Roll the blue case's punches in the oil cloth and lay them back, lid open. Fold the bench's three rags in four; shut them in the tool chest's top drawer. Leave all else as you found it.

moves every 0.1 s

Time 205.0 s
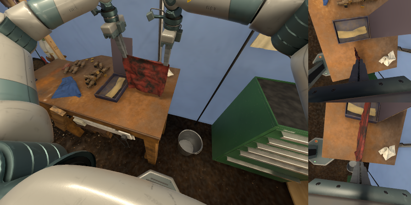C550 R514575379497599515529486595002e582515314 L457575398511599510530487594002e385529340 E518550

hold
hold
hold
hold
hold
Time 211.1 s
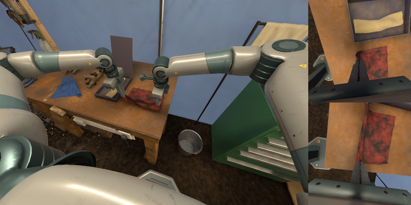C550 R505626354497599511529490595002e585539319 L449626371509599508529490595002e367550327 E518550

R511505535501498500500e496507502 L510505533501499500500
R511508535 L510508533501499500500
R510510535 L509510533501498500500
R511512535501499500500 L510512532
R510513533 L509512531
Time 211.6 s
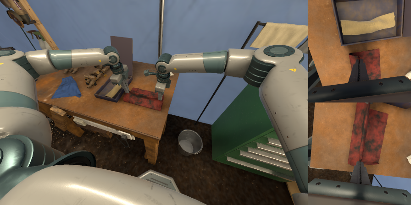C550 R508630368497599512527490596002e584542320 L453630384509599508528490596002e374552334 E518550

R510515530501499500500 L509513529500499500500
R509515528501499500500 L508514526e521505516
R508516526 L507516524500498500500e519505514
R507516524501499500500 L507516523
R507516523501499500500 L506516522
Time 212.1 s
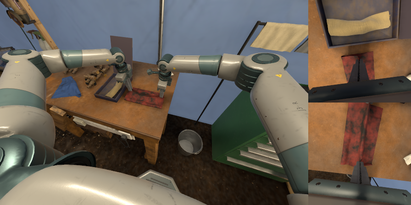C550 R511636379496599512526489596002e580548321 L455636394509599507526490596002e381554339 E518550

R507515520 L506515519
R506515517 L505514516
R505513515 L505513514
R505513513 L504512512
R504510510 L503510510
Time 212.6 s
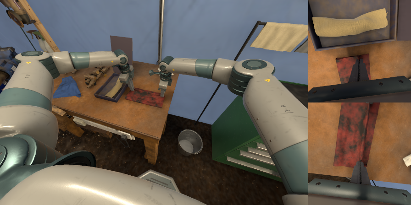C550 R513642386496599512525489596002e577554321 L457642401509599508526490596002e386557342 E518550

R503508508 L503508507
hold
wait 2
R501499499
hold
hold
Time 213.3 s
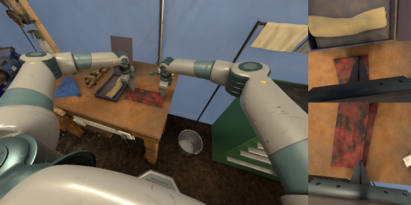C550 R514644388496599512525489596002e575556322 L457644403509599508526490596002e388558343 E518550

R501499499500500500540 L501499499500500500540
R501499498500500500540 L501499499500500500540
R500499498500500500540 L501499499500500500537
R500499498500500500525
L500498499
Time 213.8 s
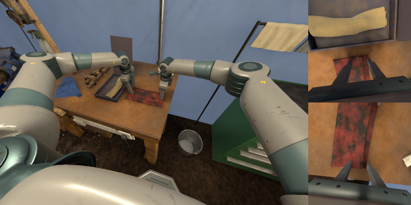C550 R514644388496599512525489596060e575556322 L457644403509599508526490596060e388558343 E518550

hold
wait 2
R501494499 L501494499
R501488499 L500489499
R501480498500499500500 L500481498
R502475497 L500475498501500499500
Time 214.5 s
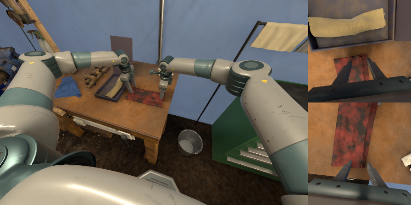C550 R514642388496599512525489596060e576554322 L457642403509599508526490596060e387557343 E518550

R504472494500498500500 L500474497501503500500
R507473492501497500500 L500475497501507500500
R511476487501495501500 L500480496501512501500
R515479483501494501500 L499484496501517502500
R517481480501493502500 L499487496501520502500
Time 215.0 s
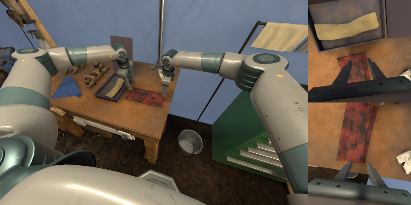C550 R516632385495599513521488597060e582548320 L457634402510599508535489593060e386554342 E518550

R518482479501492502500 L499489496501521502500
R518483479501492502500 L499489496501522502500
R517483479501492501500 L498490496501522502500
R517483478501492501500 L498490496501522502500e502493502
R517483478501492501500 L498490496501522502500
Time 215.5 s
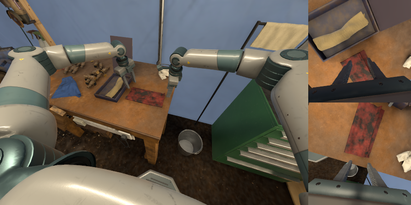C550 R523626378492599514511487599060e594543317 L456630401509599507561489579060e385552342 E518550

R518483478501492502500e529489487 L499489496501522503500
R518483478501491502500 L499489496501522503500
R518483478501492502500 L499489495501522503500
R517483478501492502500 L499490495501521502500
R515485481501493501500 L499491496501518502500
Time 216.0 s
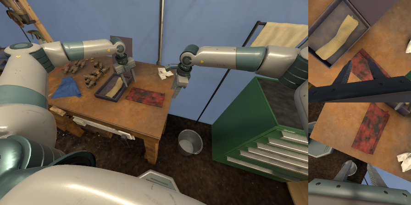C550 R529620370488598515500485599060e606539311 L455626400508600505581491558060e385549342 E518550

R512488485501494501500 L499493497501515501500
R508492490 L499495497501510501500
hold
hold
L501498499
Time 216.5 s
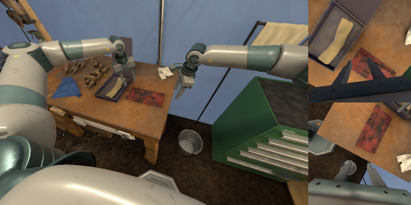C550 R532617367487598515495484599060e611537308 L455625400507600505588491546060e384549342 E518550

hold
R501499498
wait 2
E492499
E470497
E437493
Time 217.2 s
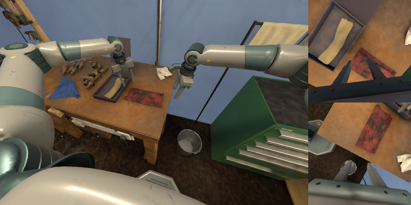C550 R530617367486598515494484599060e610537310 L453625399507600506588491547060e383549340 E517550

E403490
E378487
E368486
E376487
E400490
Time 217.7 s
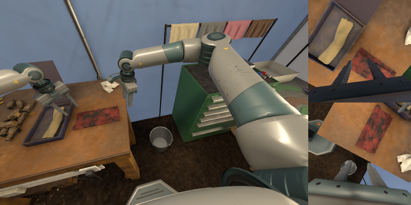C547 R449618360480598505439484578060e546538358 L366626343503600509546491588060e342550255 E483546

L501499499 E436493
hold
hold
hold
hold
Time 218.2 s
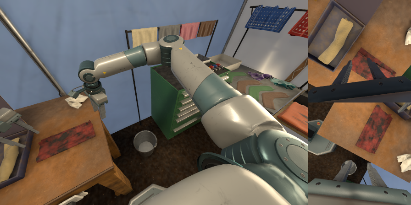C545 R421619346480598500424484563060e517539364 L344626311501600509525491596060e340551219 E470545

hold
hold
R512499503501501498460 L498495493500498500478
R524499508502503495460 L493492486499495500500
R542498514504505492469 L486486476499492501500
R556497519506507489500 L481482468498489501500
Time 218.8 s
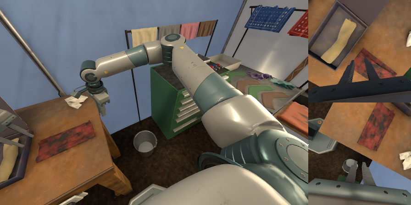C545 R425619346483598502424486564020e519538365 L343625308501600509523491597038e340550216 E470545

R565497523507508487500 L478479462498487501500
R570497524507508486500e529484504 L477478459498486501500
R571497525507508485500e529483503 L476478459498486501500
R572497525507508485500e528484502 L475478459498486501500
R572497525507508485500e529487502 L475477459498486501500
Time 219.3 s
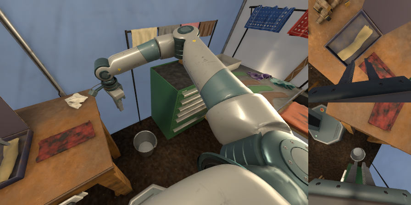C545 R449618356500599511429492570018e531531367 L334618294498600506506494600038e339548203 E470545

R572497525507509485500e527488501 L475478458498486501500
R572496524508509485500 L475478458497485501500
R572497524508508485500 L475478458497485501500
R571499525508507485500 L475480458497485502500
R570503526508506485500 L474483459498486502500
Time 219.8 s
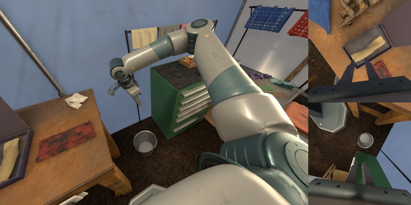C545 R478617367522595521437498577018e543527368 L323609277496600503485497599038e339546190 E470545

R568508528509505485500e520499500 L473488459498486502500
R566513529510503484500e517503501 L471492459498487502500
R564517530511501484500e512505501 L470495459499487502500
R563520531512500484500e512510502 L470497459499487503500
R563521531512500484500 L470498459499486503500
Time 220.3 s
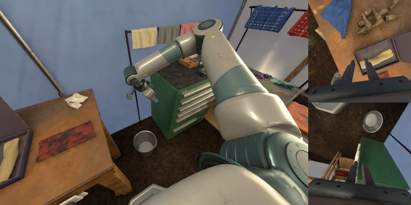C545 R501622377540587530440500580018e551528368 L312606263494600500469498595038e341547180 E470545

R563521531512500484500 L470498459498486503500
R563521531511500485500 L470498459498486503500
R563521531511500485500 L470499459498487503500
R562521531512500485500 L470499459499487503500
R562520531512500484500 L470499459499487503500
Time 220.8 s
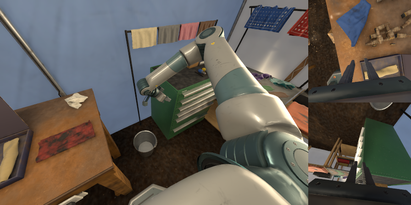C545 R527631390558569543440500580018e557534369 L299606245490599497451498587038e343548171 E470545

R562520531512499484500e512527503 L470499458499486503500
R560519530511499485500e515531502 L471499459499487503500
R553517526510499487500e516529501 L475498465499488502500
R543513520508500490500 L480498472499491502500e503500495
R527508512505500493500 L488498482
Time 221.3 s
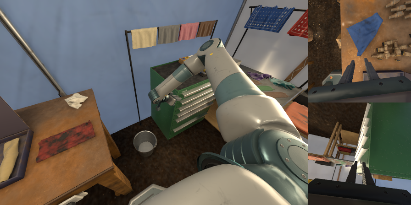C545 R548638402569551552440500580018e562544370 L288606231488599494437497578038e345549166 E470545

R514503506 L494498490499497501500
hold
L500499498
R502500500
hold
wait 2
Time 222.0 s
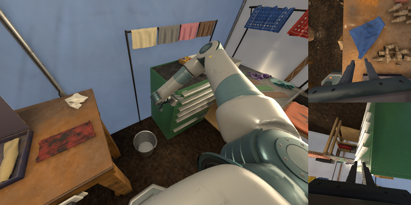C545 R551639403571547553440501580018e563546370 L286606229488599493435498576038e345549165 E470545

hold
R501500500
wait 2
R504503503e502505500
R506507506e509512499
R510512511501499500500e513518499 Le499500502
R513516516e513519499
R515517518e514520498 Le499495503
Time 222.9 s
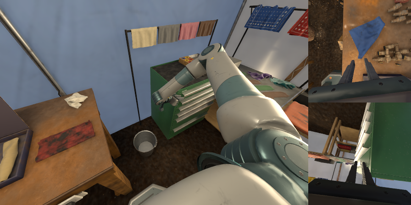C545 R553642406570547554439500579018e566550370 L286606229488599493435498576038e345549165 E470545

R516517518e516521497
R516514516e515517497
R516511514e513512497
R517508512e512510497
R516506511e515509496
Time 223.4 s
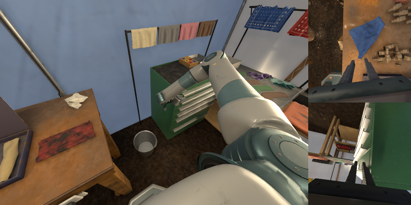C545 R559648413570547554439500579018e572556368 L286606229488599493435498576038e345549165 E470545

R514505509e515509496
R512503507e514509496
R508502504e507506498
hold
hold
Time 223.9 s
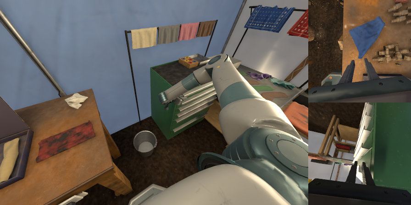C545 R562649415570547554439500579018e576559367 L286606229488599493435498576038e345549165 E470545

hold
hold
R501500500500500501482
hold
hold
hold
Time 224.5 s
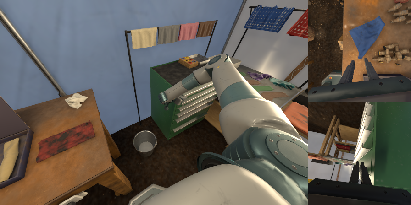C545 R563649415571547553440500580006e576559367 L286606229488599493435498576038e345549166 E470545

hold
R500500501
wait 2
R501500500
R501500499
R503500497
R504500495
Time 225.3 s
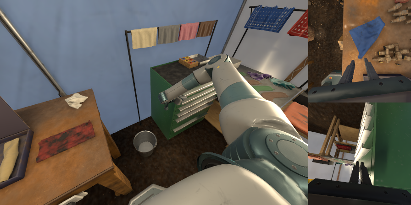C545 R563649415571547553440500580006e576559367 L286606229488599493435498576038e345549165 E470545

R505500493
R506500491500497500500
R506499489
R507499488
R508499487
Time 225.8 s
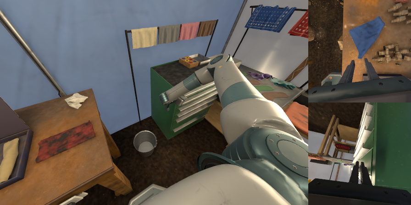C545 R564649414569547555438500579007e578559366 L286606228488599492435498576038e346549164 E470545

R509499485
R509499485500500500500
hold
hold
hold
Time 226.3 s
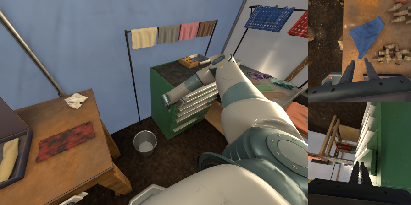C545 R566649410570547554439500579007e580559366 L286606228488599493435498576038e345549165 E470545

hold
hold
hold
R504499495
R507499490
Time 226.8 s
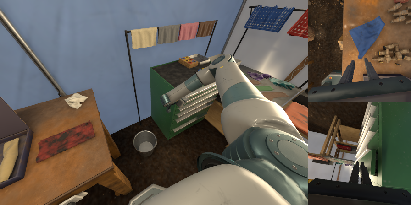C545 R566649410570547554439500579007e580559366 L286606229488599493435498576038e345549165 E470545

R512499482
R516499475
R519499470
R520499468
R520499468
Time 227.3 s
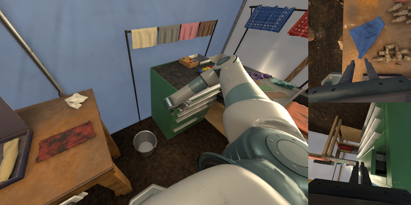C545 R570649403570547554439500579007e586559364 L286606228488599493435498576038e345549165 E470545

R520499469
R520499469
R521499468
R521499468
R522499468
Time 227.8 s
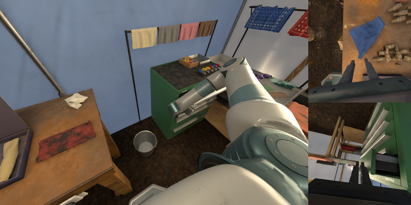C545 R576649392569547554438500579007e593560361 L286606228488599493435498576038e345549165 E470545

R522499468
R522499468
R522499468
R522499468e514502492
R522499469
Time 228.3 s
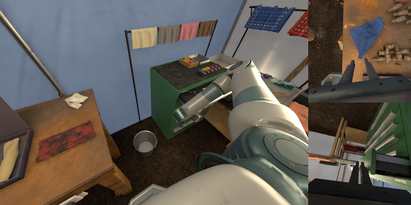C545 R584649379569547554438500579007e600562358 L286606229488599493435498576038e345549165 E470545

R522499469
R522499469500500500500
R522499469
R520499473e512501493
R517499478e507499496
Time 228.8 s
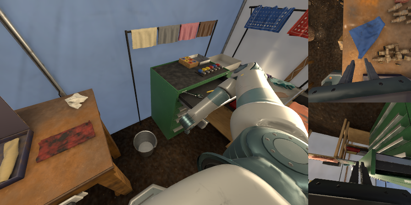C545 R590649369570547554439500579007e605563355 L286607229488599493435498576038e345549165 E470545

R513499486
hold
hold
hold
hold
R502500500500500500500
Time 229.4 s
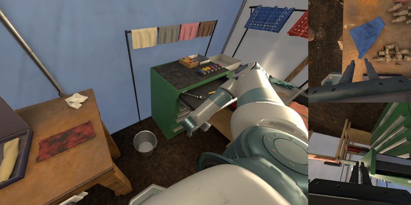C545 R593649364570548554439500579007e605563355 L286607229488599493435498576038e345549165 E470545

hold
hold
hold
R501500500500500500500
hold
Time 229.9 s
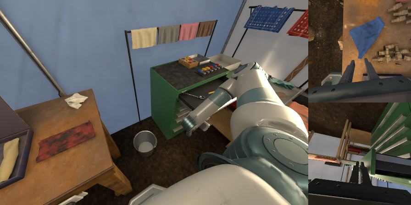C545 R592649365570548553440500580006e605563355 L286606229488599493435498576038e345549166 E470545

hold
hold
R501500500500498500514
hold
hold
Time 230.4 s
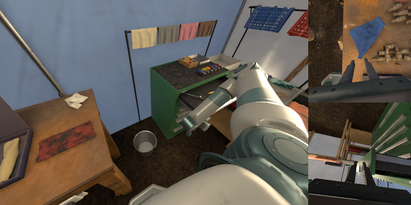C545 R592649365571548553440500580020e604563355 L286606229488599493435498576038e345549166 E470545

hold
hold
hold
R500499498500499500500
R499498497501498500500e496497504
Re493497505
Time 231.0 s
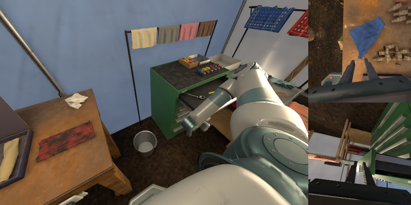C545 R592649364570547554439500579020e604563355 L286606229488599493435498576038e345549166 E470545

hold
hold
hold
hold
R500500499498501503500
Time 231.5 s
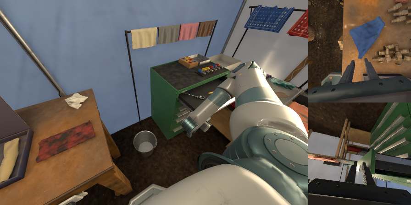C545 R592649364569547555438500579020e603562356 L286606229488599493435498576038e345549166 E470545

R497500497496502506500
R493500495493505510500e521490488
R489499492491507512500e525493484
R485498490491510513500
R480495488491512514500
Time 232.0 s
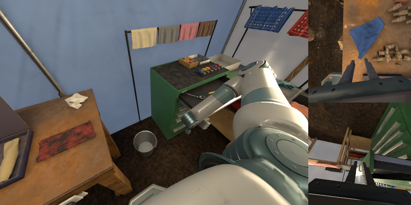C545 R589649363567557547442500582020e610559352 L286606229488599493435498576038e345549166 E470545

R473491487492514513500
R466486488493514512500
R460481491494512510500
R456476497495509509500
R454471504496505508500e475481517
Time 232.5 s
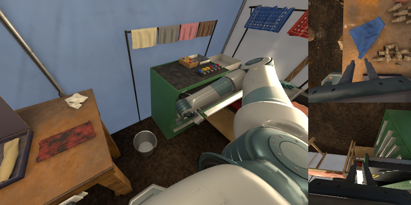C545 R576644358563573529458500591020e607555354 L286606229488599493435498576038e345549166 E470545

R454468511497501507500e472475517 Le500498501
R454465516498498506500e470473516
R455464519498496504500e470471516
R456462520497495504500e470472513
R456459520497493503500e473474511
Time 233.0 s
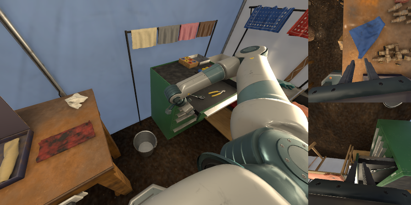C545 R558631364557578527457501590020e597546359 L286607229488599493435498576038e345549165 E470545

R458458519496491502500e473474510
R459457518495490501500e474474509
R460455518495490501500e473468507
R462457518494490501500e473467505
R467462515495491501500e476470503
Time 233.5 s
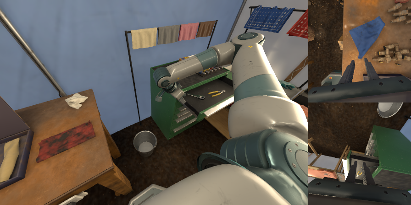C545 R541615371551581528446505584020e587535362 L286607229488599493435498576038e345549165 E470545

R474469512496492500500e479471501
R484480507e485478500
R492489504e491487500
hold
hold
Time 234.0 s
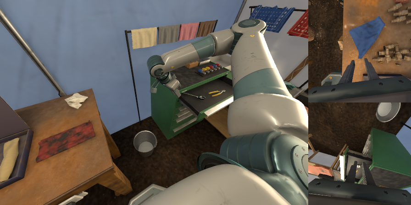C545 R534606374550582529440508580020e582526362 L286606229488599493435498576038e345549165 E470545

hold
hold
hold
R502505499e499506501 L502504500e499504502
R502513499e499514501 L502512500e499512502
R502523499e499523501 L502522500e499520502
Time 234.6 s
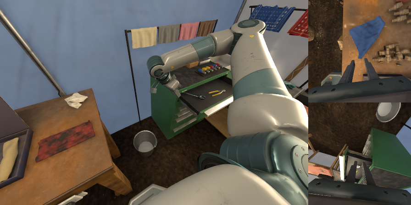C545 R534607374550582529440508580020e582526363 L286607229488599493435498576038e345548166 E470545

R501530500e499529501 L501529499e499527502
R501534500e499532501 L501532500e499530502
R501532500e499532501 L501530499e499531502
R501525499e500528500 L501524499e499529502
R501515499 L502514499e499520502
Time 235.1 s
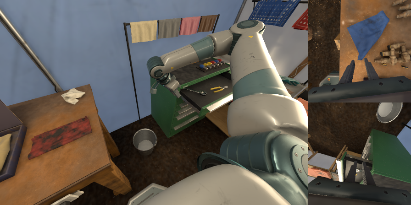C545 R534607374550582529440508580020e582526363 L286607229488599493435498576038e345548165 E470545

hold
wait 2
R502501500
L501499500
hold
R500500499500500501522
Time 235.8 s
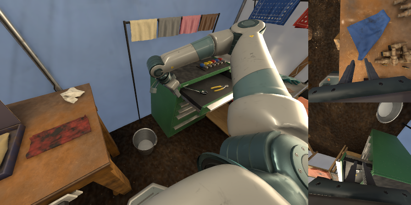C545 R534607374550582529440508580020e582527363 L286607229488599493435498576038e345549165 E470545

R493499497499498501500
R483499494497496502500
R468499490495492503500
R456499486494489504500
R447498484493487504500e458492508
